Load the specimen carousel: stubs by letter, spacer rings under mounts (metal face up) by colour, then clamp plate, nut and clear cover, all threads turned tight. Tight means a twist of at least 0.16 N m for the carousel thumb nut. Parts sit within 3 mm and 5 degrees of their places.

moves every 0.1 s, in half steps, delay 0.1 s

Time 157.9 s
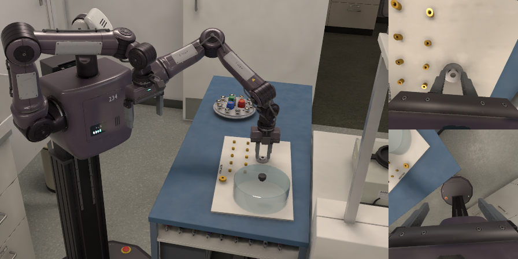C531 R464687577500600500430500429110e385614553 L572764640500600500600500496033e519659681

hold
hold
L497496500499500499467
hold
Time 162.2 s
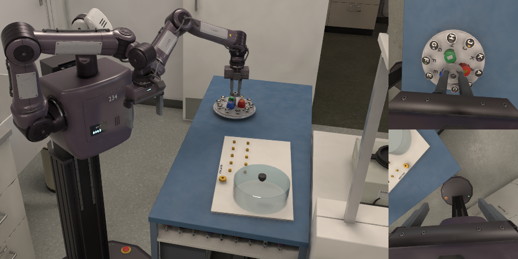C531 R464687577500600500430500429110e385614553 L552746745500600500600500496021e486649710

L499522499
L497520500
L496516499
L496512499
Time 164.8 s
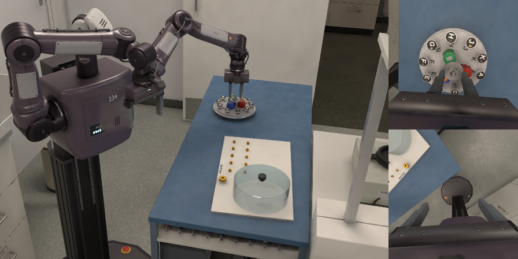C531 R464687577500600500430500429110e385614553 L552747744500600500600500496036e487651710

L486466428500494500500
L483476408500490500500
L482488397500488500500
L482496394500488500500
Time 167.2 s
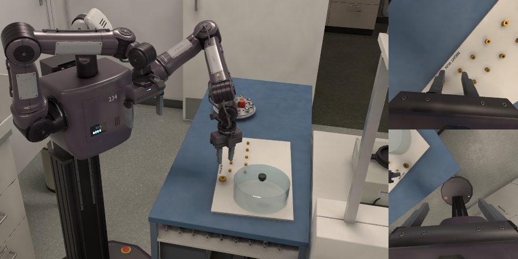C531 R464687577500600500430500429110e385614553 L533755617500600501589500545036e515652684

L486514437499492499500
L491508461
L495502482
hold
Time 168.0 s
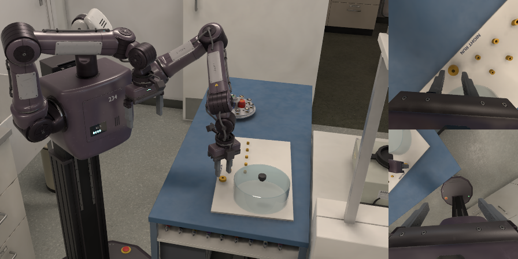C531 R464687577500600500430500429110e385614553 L531758605500600500587500549036e519650668

L499522501
L499522501
L496520501
L497516500
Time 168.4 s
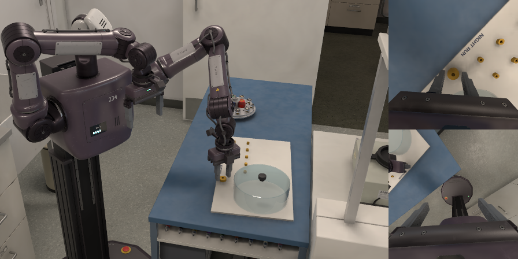C531 R464687577500600500430500429110e385614553 L531764605500600500587500549036e521652666

L497508500
hold
hold
L497498500500498500463
hold
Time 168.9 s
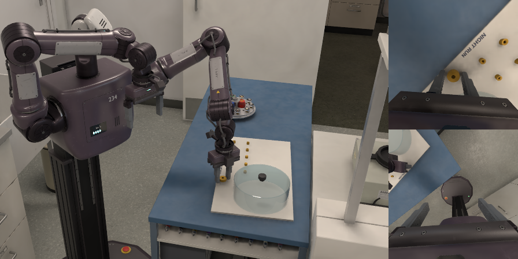C531 R464687577500600500430500429110e385614553 L531765605500600500587500549036e521652665

hold
hold
hold
hold
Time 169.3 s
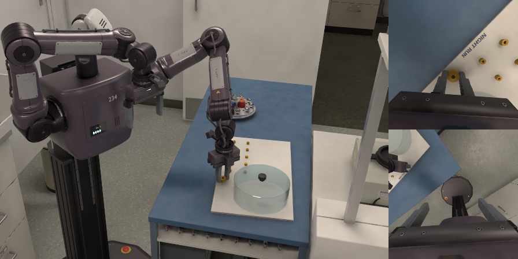C531 R464687577500600500430500429110e385614553 L531765605500600500587500550025e521652665

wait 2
L499478504
L500458511
L503448531500490500500
L505448555500478500500
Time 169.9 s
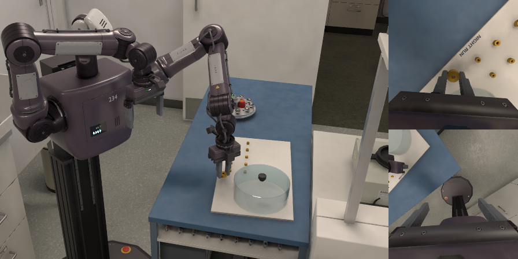C531 R464687577500600500430500429110e385614553 L532758608500600500585500552025e519651672

L509454575500470500500
L510462587500466500500
L512470586501466499500
L509478578503470500500e467528566
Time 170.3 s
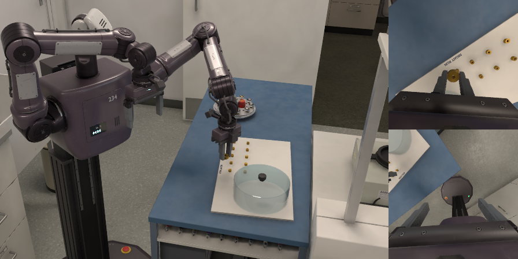C531 R464687578500600500430500429110e385614553 L534750623500600499572501569025e514655688

L507480576503472500500e456494549
L509482580503470500500e440458539
L509482586501468499500e430438527
L510482593500466500500e428446525
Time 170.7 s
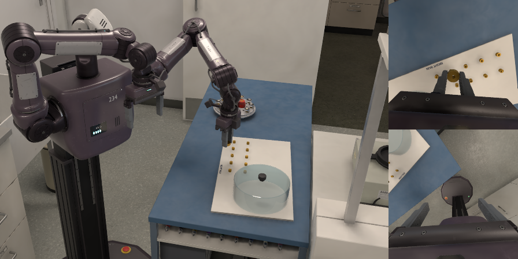C531 R464687577500600500429500429110e384615553 L537746643500600500552500585025e499652702

L513484599500464500500e434464525
L515488600500462500500
L513488599500462500500e450492524
L512488600501464499500e455496521
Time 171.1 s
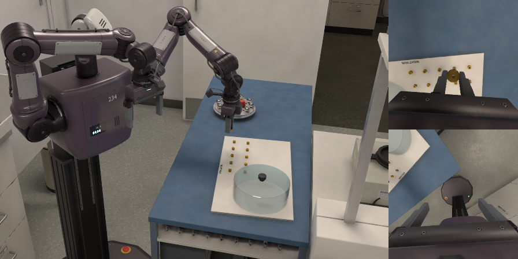C531 R464687577500600500430500429110e385614553 L540743662500600499529501596025e488646707

L510490599503464500500e463492512
L512492597501464501500
L512492597500464500500
L513492599501464499500
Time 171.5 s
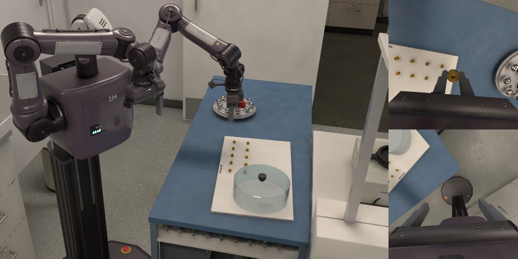C531 R464687577500600500430500429110e385614553 L543742684499600499502501600025e479645710

L513494599501464499500
L513496599501464499500
L512496597500464500500
L512496597500464500500
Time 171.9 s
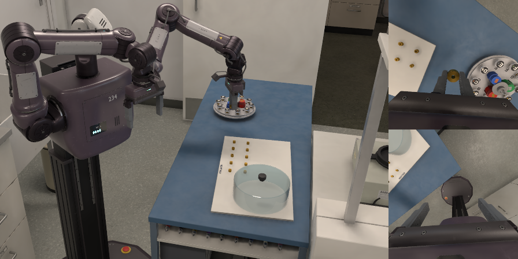C531 R464687577500600500430500429110e385614553 L546741706500600499474501597025e475645711

L510498599503464500500
L510500599503464500500
L513500596500464500500
L512502589500464500500
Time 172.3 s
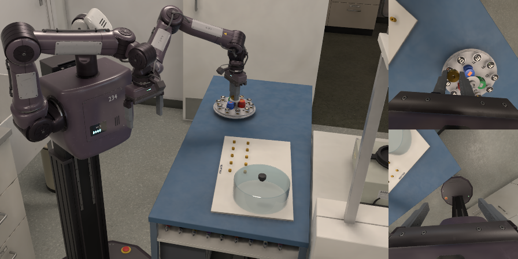C531 R464687577500600500430500429110e385614553 L549741728500600500448500586025e478647712

L509504578501464499500
L507506559501468499500
L502506538501476499500
L499502518503488500500
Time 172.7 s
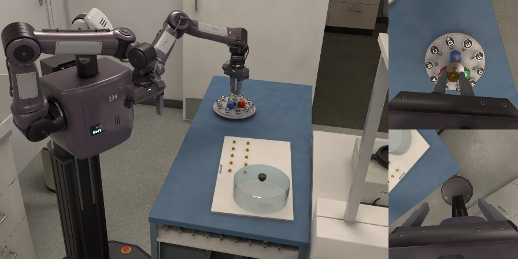C531 R464687578500600500430500429110e385614553 L552743743500600499428500570025e484652713

L497498506500496500500
hold
hold
L497504497
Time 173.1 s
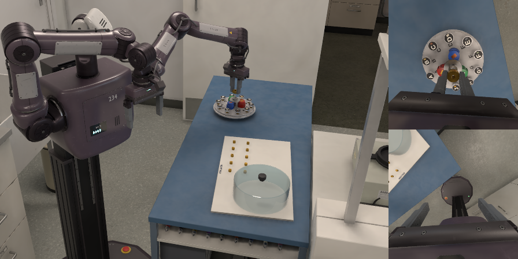C531 R464687577500600500430500429110e384614553 L552743745500600500426500567025e485653713

L497510497
L497514500
L497516500
L497514500
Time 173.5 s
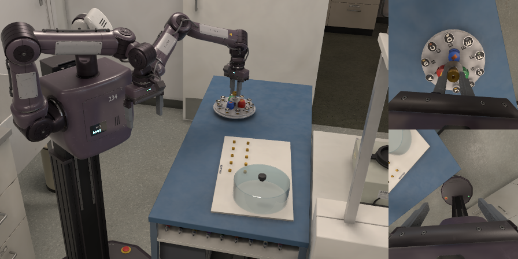C531 R464687577500600500430500429110e385614553 L552746745500600500426500567025e485654713

L496510499
L496504499
L497502500
hold
hold
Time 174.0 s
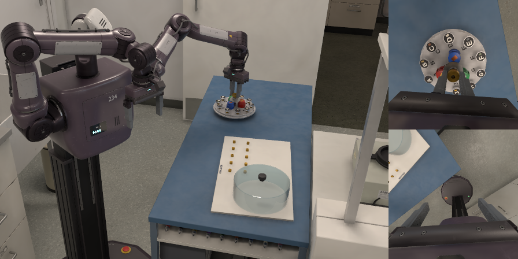C531 R464687577500600500430500429110e385614553 L552748745500600500426500567025e486655714

L497502500501544499500
L497502500501590499500e510476481
L497502500500606500500
L497502500500606500500
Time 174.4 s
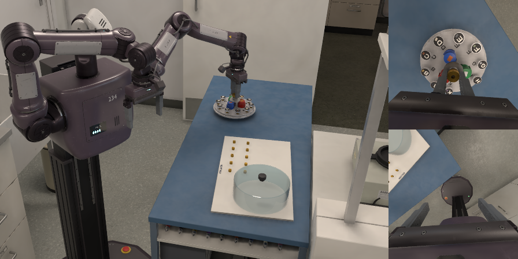C531 R464687577500600500430500429110e385615553 L552748745500600500470500595025e487651710

L497502500500606500500
L497502500500606500500
L497500500500606500500
L497500500500608500500
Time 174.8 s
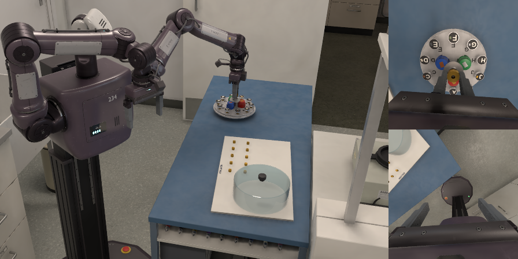C531 R464687577500600500430500429110e385615553 L552748745500600500538500593025e488648707

L497500500500608500500
L497500500500604500500e522482471
L497500500500604500500
L497500500500604500500
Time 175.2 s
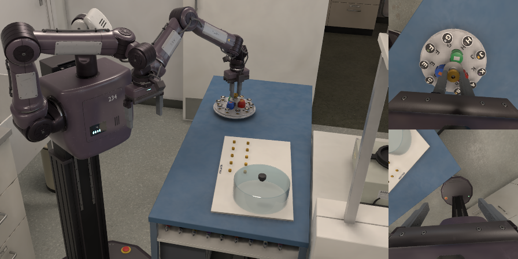C531 R464687577500600500430500429110e385614553 L552748745500600500596500527025e493642700

L497500500500606500500
L497500500500606500500
L499498499500604500500
L499498499500604500500
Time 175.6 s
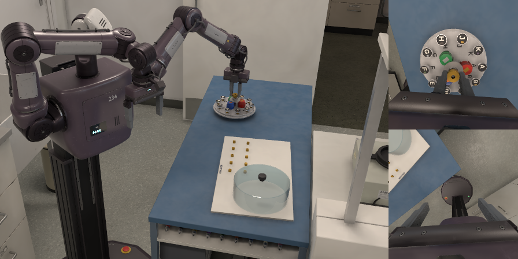C531 R464687577500600500430500429110e385614553 L552748745500600500591500458025e496641696

L499498499500604500500
L497498500500604500500
L497498500500604500500
L497498500500604500500
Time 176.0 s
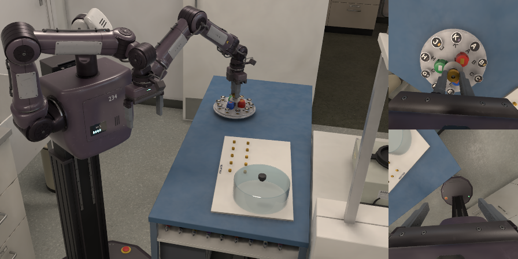C531 R464687577500600500430500429110e385614553 L552748745500600500523500403025e501641690

L497498500500604500500
L497498500500604500500
L497498500500604500500
L497498500500604500500
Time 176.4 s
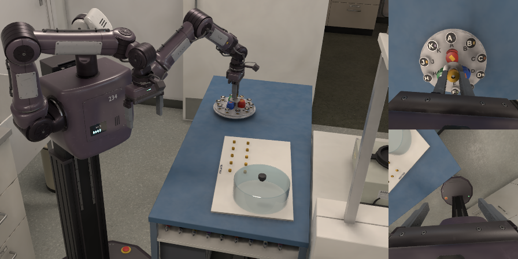C531 R464687577500600500430500429110e385614553 L552748745500600500447500415025e507643686

L497498500500604500500e531526485
L497498500500604500500
L497498500500604500500
L497498500500604500500
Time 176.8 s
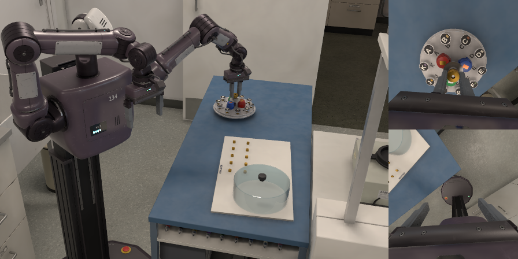C531 R464687577500600500430500429110e385614553 L552748745500600500402500479025e512648682

L497498500500604500500
L497498500500604500500
L497498500500604500500
L497498500500606500500
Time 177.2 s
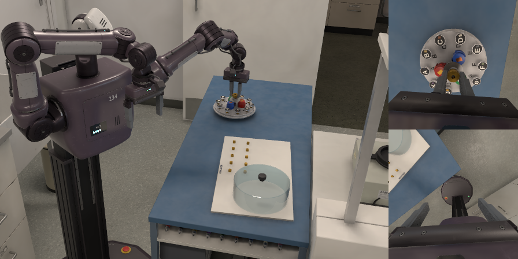C531 R464687577500600500430500429110e385614553 L552748745500600500412500547025e516652681

L497498500500606500500
L497498500500596500500
L497498500500558500500
L497498500500520500500
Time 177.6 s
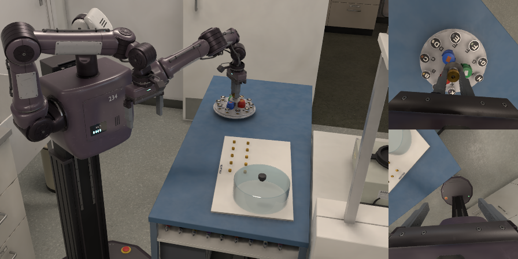C531 R464687577500600500430500429110e384614553 L552748745500600500466500594025e519657679

L497498500500504500500
hold
hold
L497498500500500500512
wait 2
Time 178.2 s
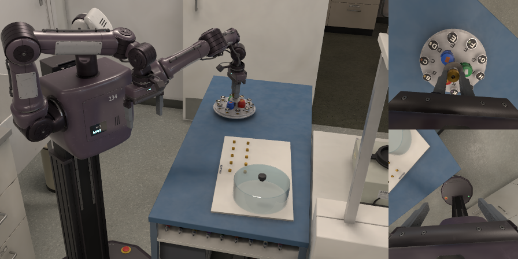C531 R464687577500600500430500429110e385614553 L552748745500600500470500595025e520658679

hold
L496500499500492500500
L496498499500454500500
L496498499500416500500
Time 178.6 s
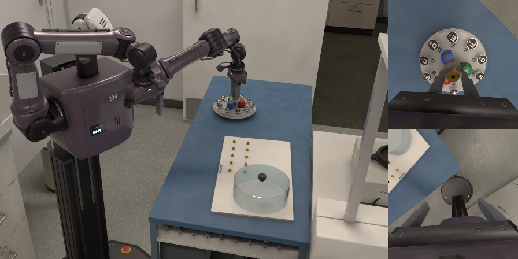C531 R464687577500600500430500429110e385614553 L552748745500600500463500593037e519657679

L497498500500398500500
L497498500500394500500
L497498500500394500500
L496498499500396500500
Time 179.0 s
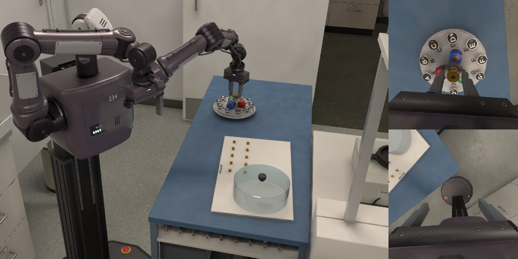C531 R464687577500600500430500429110e385614553 L552748745500600500413500550037e516653681

L497496497500396500500
L499496499500394500500
L497498500500394500500
L497498500503396500500
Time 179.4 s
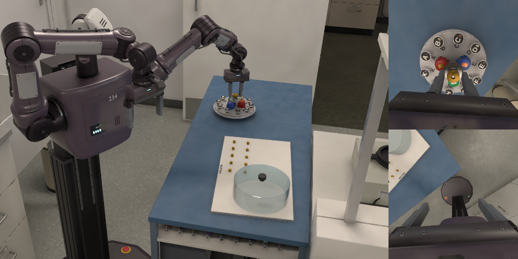C531 R464687577500600500430500429110e385614553 L552748744500600499407500462037e510646684

L497498500501396501500
L499498499500394500500
L497498500501394499500
L499498501501396499500
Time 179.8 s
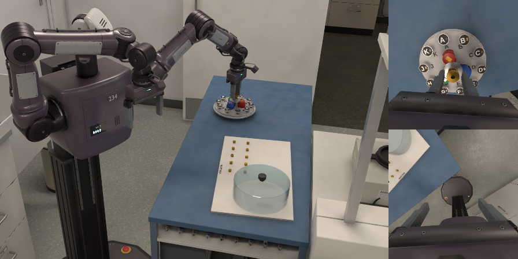C531 R464687577500600500430500429110e385614553 L552748744499600500454499411037e506643687

L497498500500396500500
L497498500500396500500
L497498500500396500500
L497498500500396500500e486502517
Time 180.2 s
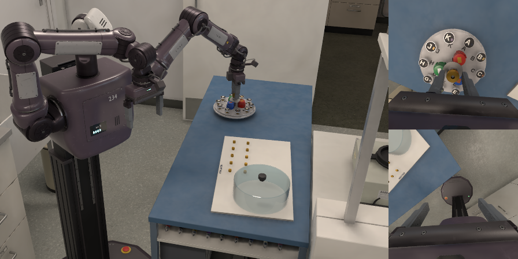C531 R464687577500600500430500429110e385614553 L552748745500600500532500405037e501641691

L497498500500396500500
L497498500501394501500
L497498500500394500500
L497498500500396500500
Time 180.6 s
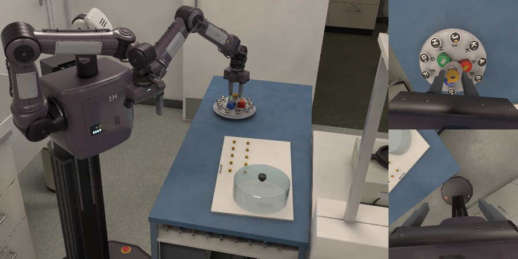C531 R464687577500600500430500429110e385614553 L552748745500600500591500458037e497641695

L497498500500396500500
L497498500500396500500
L497498500501396501500
L497498500501394501500
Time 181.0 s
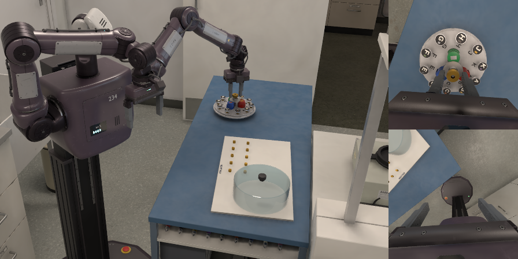C531 R464687577500600500430500429110e385614553 L552748745500600499593500536037e492643701

L497498500500396500500
L497498500500402500500
L497498500500440500500
L496498499500480500500
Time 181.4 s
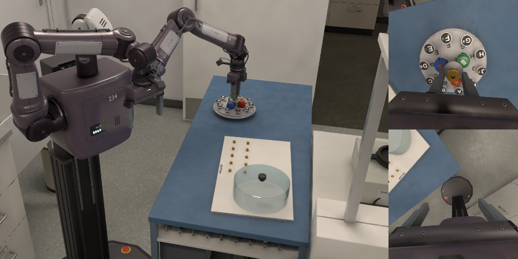C531 R464687577500600500430500429110e385614553 L552748745500600500540500592037e489647707

hold
hold
L497498500500502500463
hold
hold
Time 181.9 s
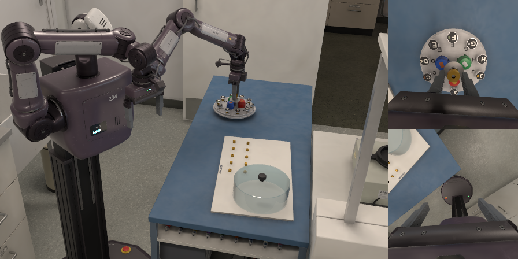C531 R464687577500600500430500429110e385614553 L552748745500600500532500595037e488647707

hold
hold
hold
L497498500500508500500
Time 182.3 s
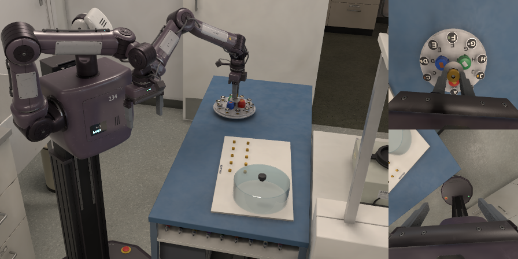C531 R464687577500600500430500429110e385614553 L552748745500600500532500595026e488647707

L497498500500546500500e512490484
L497498500500586500500
L497498500500602500500
L497498500500606500500
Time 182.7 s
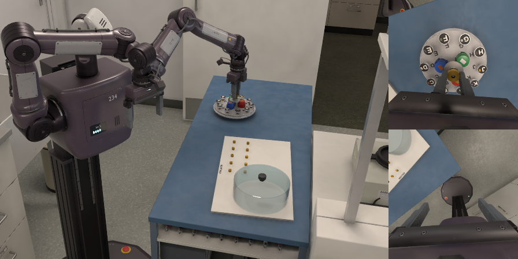C531 R464687577500600500430500429110e385614553 L552748744500600500570500572025e491644703

L497498500500608500500
L497498500500608500500
L497498500500608500500
L497498500500608500500
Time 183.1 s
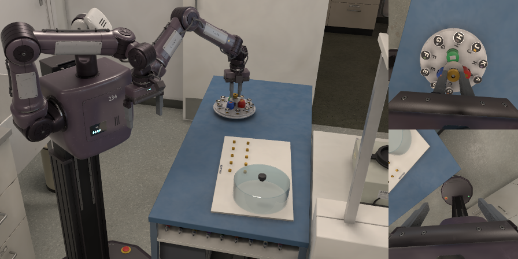C531 R464687577500600500430500429110e385614553 L552748744500600500600500508025e494642699

L499498501500606500500
L499498501499606499500
L499498501499608499500e528504474
L499498501500608500500
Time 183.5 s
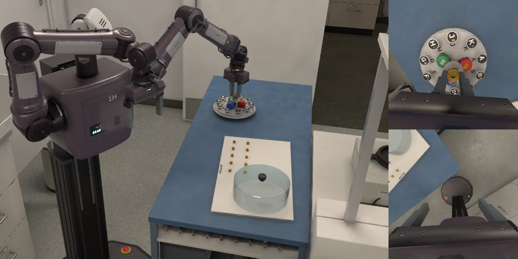C531 R464687577500600500430500429110e385614553 L552748744500600500566500425025e499640692

L499498501500606500500
L500498500499606499500
L500498500499608499500
L500498500500608500500
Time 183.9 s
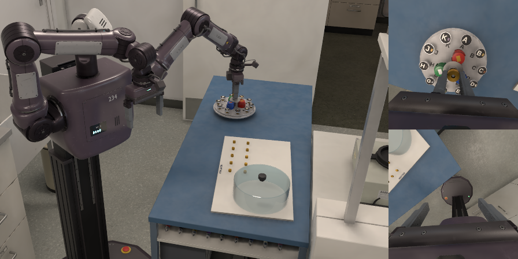C531 R464687577500600500430500429110e385614553 L552748745499600500490500400025e505642687

L499498499500608500500
L499498499499606499500
L499498499499606499500
L499498499500608500500
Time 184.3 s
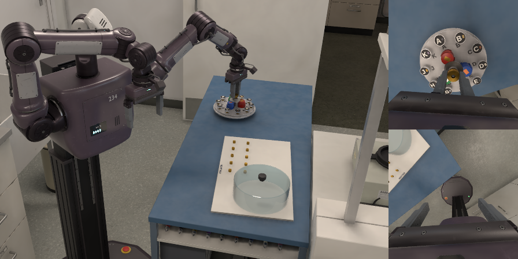C531 R464687578500600500430500429110e385614553 L552748745500600500421500439025e510646684

L499498499500608500500
L497498497500608500500
L497498497500606500500
L497498497499606501500
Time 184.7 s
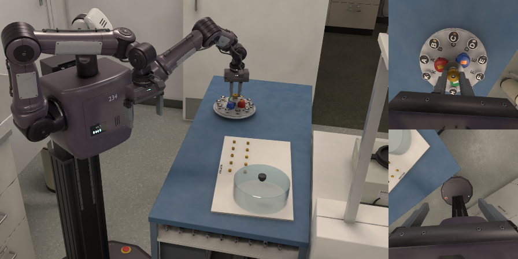C531 R464687578500600500430500429110e385614553 L552748745500600501400500507025e514649681

L497498497500608500500
L496498499500608500500
L496498499499606501500
L496498499500600500500
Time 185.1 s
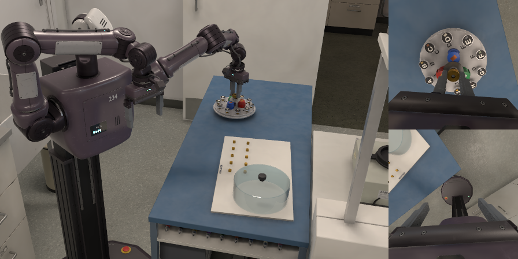C531 R464687577500600500430500429110e384614553 L552748745500600500437500578025e518655679

L496498499500562500500
hold
L496498499500502500500
hold
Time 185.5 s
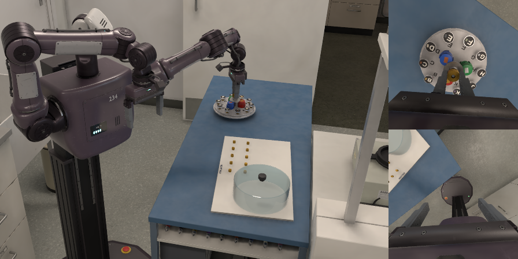C531 R464687577500600500430500429110e384614553 L552748745500600500481500598025e520659679

L496498499500500500512
hold
hold
hold
hold
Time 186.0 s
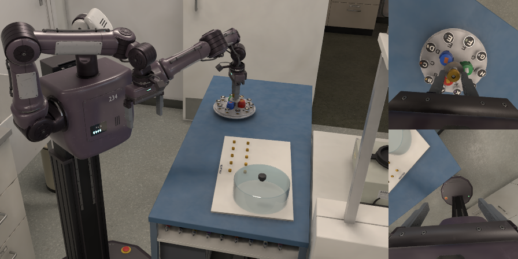C531 R464687577500600500430500429110e384614553 L552748744500600500481500598037e520659679

hold
L497500500500492500500
L497500500500454500500
L497498500500414500500
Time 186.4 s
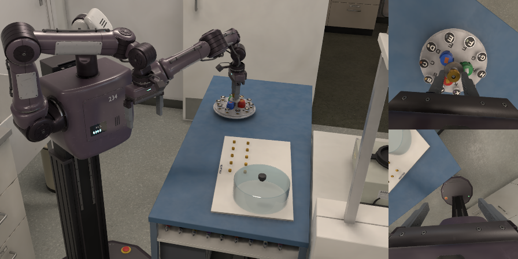C531 R464687577500600500430500429110e384614553 L552749745500600500466500594037e520658679

L497496500500398500500
L497496500500394500500
L496498499500394500500
L497498500500394500500
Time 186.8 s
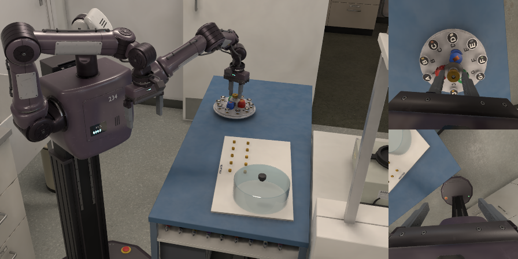C531 R464687577500600500430500429110e384614553 L552748745500600500414500550037e517653680

L497498500501394499500
L497498500501394499500
L496498499500394500500
L497498500500394500500
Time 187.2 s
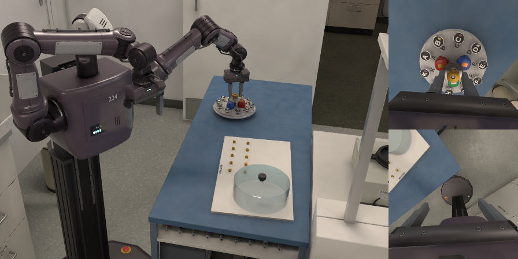C531 R464687577500600500430500429110e385614553 L552748745500600500408500462037e511646684

L497498500500394500500
L499498499500394500500e483490514
L497498500500394500500
L497498500501394499500
